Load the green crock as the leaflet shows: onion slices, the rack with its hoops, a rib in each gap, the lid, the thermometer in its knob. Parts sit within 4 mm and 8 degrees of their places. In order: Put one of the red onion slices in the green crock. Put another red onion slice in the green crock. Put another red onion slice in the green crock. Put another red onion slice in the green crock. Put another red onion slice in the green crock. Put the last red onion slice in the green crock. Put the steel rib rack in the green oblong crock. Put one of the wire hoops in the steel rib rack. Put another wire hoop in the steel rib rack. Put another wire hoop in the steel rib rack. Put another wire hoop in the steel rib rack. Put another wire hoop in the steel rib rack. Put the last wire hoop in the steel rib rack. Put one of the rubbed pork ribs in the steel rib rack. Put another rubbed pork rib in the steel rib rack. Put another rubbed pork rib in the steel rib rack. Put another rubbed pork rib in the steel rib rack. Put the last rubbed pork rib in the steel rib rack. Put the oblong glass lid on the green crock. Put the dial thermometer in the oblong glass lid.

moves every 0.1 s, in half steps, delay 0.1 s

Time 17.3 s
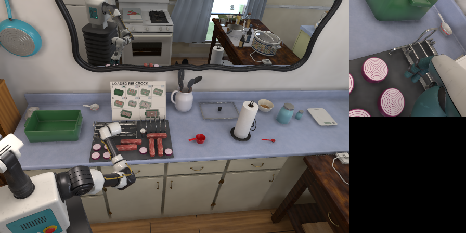C541 R410808528500600499436501577074t515502625i524591626m506591625r490540566l479539560e453780439

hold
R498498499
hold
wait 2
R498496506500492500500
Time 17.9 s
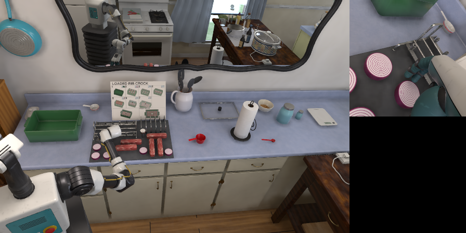C541 R410812528500600500436500577074t515502625i524591626m506591625r490540566l479539560e452782437

R499496516500482500500
R498494528500474500500
R497494532500470500500
R495494528500472500500
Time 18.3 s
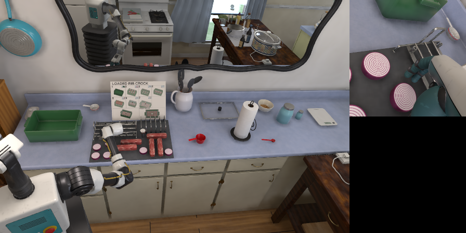C541 R410812532500600500427500568074t515502625i524591626m506591625r490540566l479539560e450780441

R496496519500478500500
R499496509500486500500
hold
hold
